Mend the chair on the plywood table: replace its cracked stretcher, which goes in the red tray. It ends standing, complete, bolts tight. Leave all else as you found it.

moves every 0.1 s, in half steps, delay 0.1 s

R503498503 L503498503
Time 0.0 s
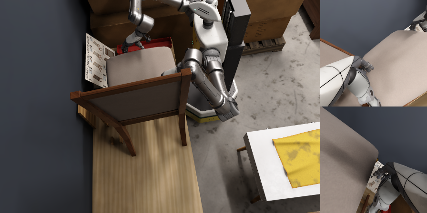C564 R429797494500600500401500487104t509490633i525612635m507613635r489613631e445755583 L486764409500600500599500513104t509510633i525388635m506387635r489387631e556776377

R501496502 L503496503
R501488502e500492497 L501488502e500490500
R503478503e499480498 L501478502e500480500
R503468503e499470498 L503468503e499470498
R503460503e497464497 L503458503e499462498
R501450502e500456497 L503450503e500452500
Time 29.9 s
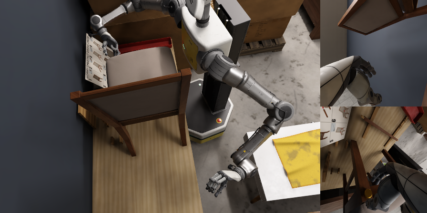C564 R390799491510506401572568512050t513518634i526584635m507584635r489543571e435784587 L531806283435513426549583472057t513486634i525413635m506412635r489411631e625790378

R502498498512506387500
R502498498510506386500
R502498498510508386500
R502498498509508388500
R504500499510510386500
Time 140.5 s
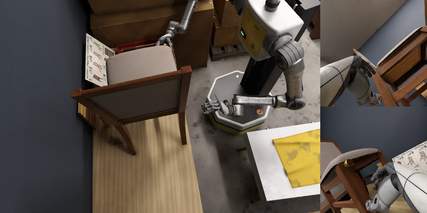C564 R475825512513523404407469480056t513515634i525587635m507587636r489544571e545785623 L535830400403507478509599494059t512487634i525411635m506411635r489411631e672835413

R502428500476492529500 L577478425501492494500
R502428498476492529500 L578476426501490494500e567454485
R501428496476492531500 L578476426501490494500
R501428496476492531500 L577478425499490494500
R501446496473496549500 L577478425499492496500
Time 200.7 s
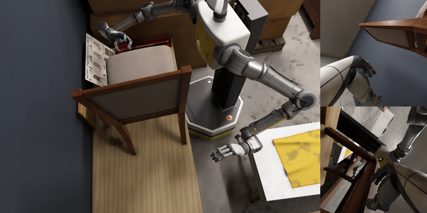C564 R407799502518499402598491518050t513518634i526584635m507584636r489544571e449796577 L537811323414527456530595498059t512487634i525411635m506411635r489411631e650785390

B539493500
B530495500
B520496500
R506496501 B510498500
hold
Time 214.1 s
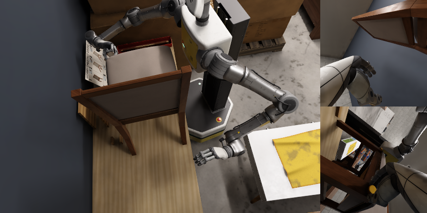C564 R390799484518500402598491518021t515531634i526569636m506569636r489544571e428797570 L518811320414526456530595498059t512487634i525411635m506411635r489411631e631785387

Rt504536484m499482492r500500497
Rt504536484i497480493m499481492r500500497
Rt504536484r500500497
Rt504536484r500501497
R502498502500500498500t504536484r500501497
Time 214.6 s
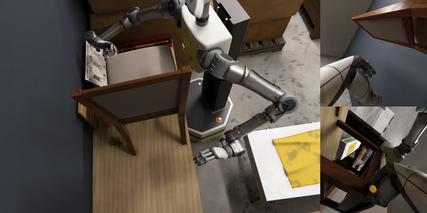C564 R390799484518500402598491518018t516533634i526567635m505568635r489544566e428797569 L518811320414526456530595498059t512487634i525411635m506411635r489411631e631785387

R502498502505500482500t504536484r500501497
R502498500508500459500t503536484r500501497
R502498500512500429500t503536484m501483492
R502498500515502407500t503535485r500501498
R502498500519502396500t503535485r500501499
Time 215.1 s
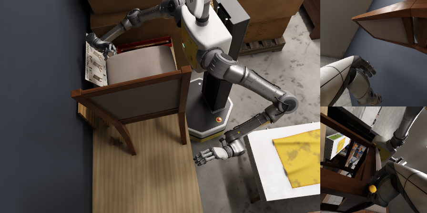C564 R390799484518501402591463517018t516533634i526567635m505567635r489545561e430800568 L518811320414526456530595498059t512487634i525411635m506411635r489411631e631785387

R502498500517502393500t503534485i496481493e546534531
R502500500517502391500t503534485m500484492
R500500502517502393500t503534485i497482493
R500498502519502394500t503534486
R500498500519502394500t502534486
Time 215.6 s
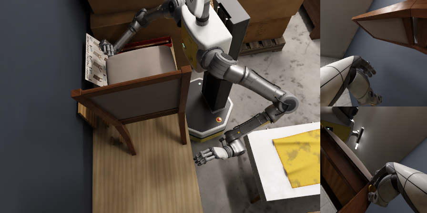C564 R390799484519501402521402503018t516533634i526567635m506568635r489546560e442808577 L518811320414526456530595498059t512487634i525411635m506411635r489411631e631785387

R500498500519502394500t502534486m499484493
R500498502519502394500t502533486i496484494m499485493
R500500502519504394500t502533486
R500500502519504394500t502533486
R500500500519502394500t503534486i496484494
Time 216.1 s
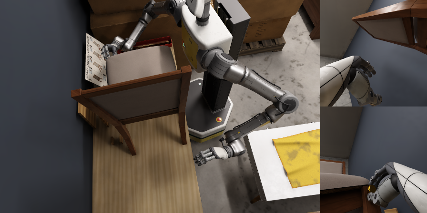C564 R390798484519500402431429487018t516532634i527566635m506567635r489546560e458806595 L518811320414526456530595498059t512487634i525411635m506411635r489411631e631785387

R500500500521502392500t503534486
R500500500521500394500t503535485
R500500500521500394500t503535485
R500500500521500394500t503534485
R500500500523500394500t503535485e441406520
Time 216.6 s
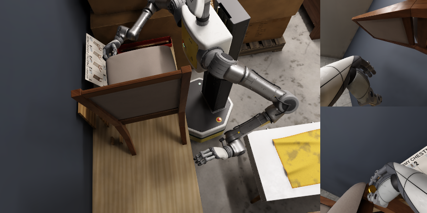C564 R390798484519499402404519481018t516532634i527566635m506567635r489546560e464798604 L518811320414526456530595498059t512487634i525411635m506411635r489411631e631785387

R498502500523500394500t503535485i496483493
R498502500523500392500t503535485m500484493
R498502502521500392500t503535485m500485493
R500502502521498394500t503535485
R500500500520498404500t503536484
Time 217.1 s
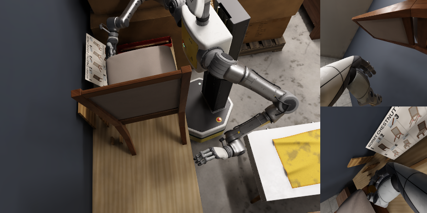C564 R390798484517499401463592493018t516532634i527566635m506567635r489546560e447775606 L518811320414526455530595498059t512487634i525411635m506411635r489411631e631785387

R500500500518498414500t503536484
R500500500515498425500t503537484i496482493m500484493
R500500500513498435500t503537484
R500500500512498441500t503537483
R500500500510498445500t503536484
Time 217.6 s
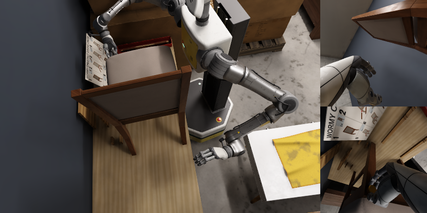C564 R390798484518500402535593506018t516532634i527566635m506567635r489546560e435771596 L518811320414526456530595498059t512487634i525411635m506411635r489411631e631785387

R500500500509500451500t503536484
R502500500508500459500t503535485
R502500500504500474500t503535485i496483494m499484493
Rt503535485
Rt502534486i496485494m499485493
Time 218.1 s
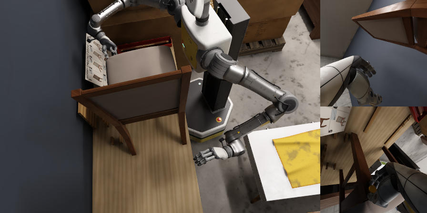C564 R390799484518500402568572513018t516532634i527566635m507568635r489546560e429772589 L517811320414527456530595498059t512487634i525411635m506411635r489411631e631785387

Rt502531487i496486494
R504498501500500498500t502531488i497486495
R504498501501500490500t502533487m500485493
R504498501504500484500t503535485i497485494m500484492
R504498501505500480500t502535485
R502498500503500480500t502534486m500484493
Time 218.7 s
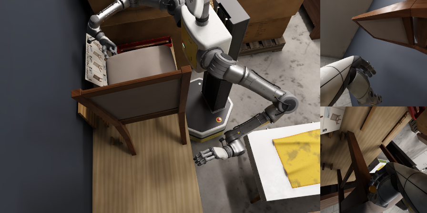C564 R390799484518500402573567514018t516532634i527565635m506568635r489546560e428773588 L518811320414526456530595498059t512487634i525411635m506411635r489411631e631785387

R504498501502500486500t502534486
Rt503534485m499483492
Rt503534485
Rt503534486
Rt502527490i497489496m499487495
Rt500509498i499496499m500495499
Rt500499500i500501500m501500500
Rm500501500
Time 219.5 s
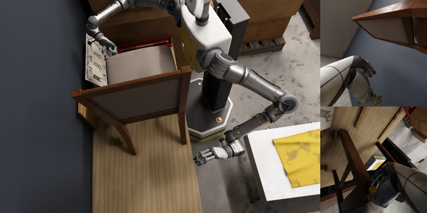C564 R390799484518501402579560515019t515531634i527565635m508569635r489546560e427773586 L518811320414526456530595498059t512487634i525411635m506411635r489411631e631785387

Ri500501500
Rt500500499m499501500
Rt500498500i500503500m500503500
Rt499495500i500508500m500507500r500499503
Rt499492500i499513500m499512500r500499506
Rt499491500i499513500m499515499r500499507
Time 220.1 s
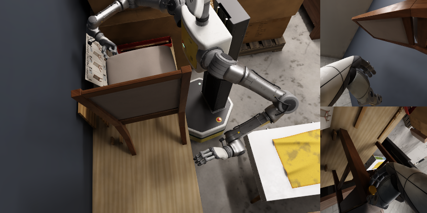C564 R390799484518501402579560515031t515526634i527572635m508574635r489546562e427773586 L518811320414526456530595498059t512487634i525411635m506411635r489411631e631785387

Rt499491500i499511500m498517499r500499506
Rt498491500i499510500m500511499r500499505
Rt498490500i499510500m500507500r500499504
Rt499492500i499508500m501502501r500499502
Rm500501501
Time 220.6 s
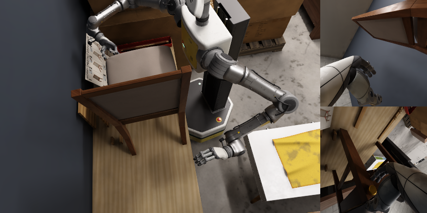C564 R390799484518501402579560515064t512511634i526590635m507593634r489544571e427773586 L518811320414526456530595498059t512487634i525411635m506411635r489411631e631785387

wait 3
R501498504
R501498508
R498498514
R496498530
R496498546
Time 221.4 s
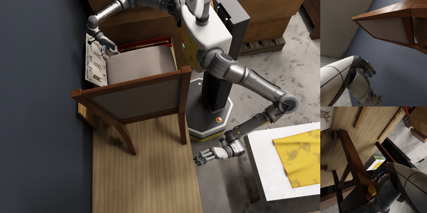C564 R390799485518501402579560515069t512508634i525593635m507594635r489543571e427773587 L518811320414526456530595498059t512487634i525411635m506411635r489411631e631785387

R501492553497500506500
R507484549496500514500
R516476543497500520500
R521472537497500522500
R517480525498498516500
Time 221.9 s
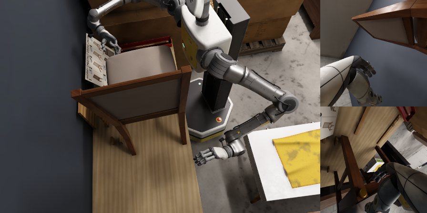C564 R390796497518500402574566513069t512508634i525593635m507594635r489543571e433768595 L518811320414526456530595498059t512487634i525411635m506411635r489411631e631785387

hold
hold
hold
R502498500
hold
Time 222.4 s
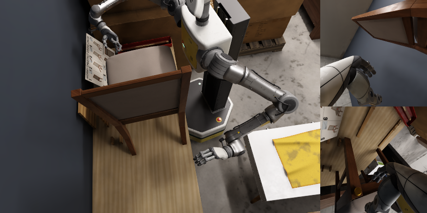C564 R392794500519501402569571513069t512508634i525593635m507594635r489543571e436766598 L517811320414527456530595498059t512487634i525411635m506411635r489411631e631785387

hold
hold
hold
hold
hold
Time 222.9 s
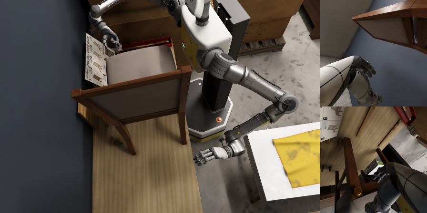C564 R392794500519501402569571513069t512508634i525593635m507594635r489543571e436766598 L518811320414526456530595498059t512487634i525411635m506411635r489411631e631785387

hold
hold
hold
hold
